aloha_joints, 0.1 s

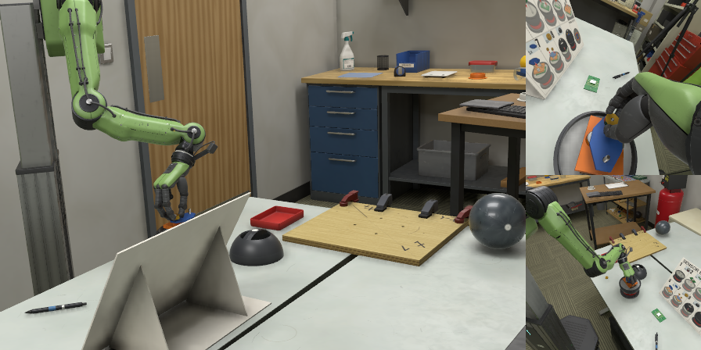R joints -5 32 80 -103 146, 268 -500 883, 5 -21 -98, -84 -53 7, 17, tips 15 31 124, 23 63 125, 6 64 125, -10 43 56. Torso joints 904. Base. Camera 133 -2298 1446, 20 95 -25, 97 -22 -5
[-0.093, 0.556, 1.390, -1.801, 2.548, 0.18, 0.015, 0.031, 0.124, 0.023, 0.063, 0.125, 0.006, 0.064, 0.125, -0.010, 0.043, 0.056, 0.904, 0.000, 0.000, 0.000]

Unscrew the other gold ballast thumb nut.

[-0.158, 0.582, 1.459, -1.736, 2.380, 0.02, 0.016, 0.044, 0.120, 0.022, 0.057, 0.123, 0.006, 0.058, 0.123, -0.010, 0.043, 0.056, 0.904, 0.000, 0.000, 0.000]
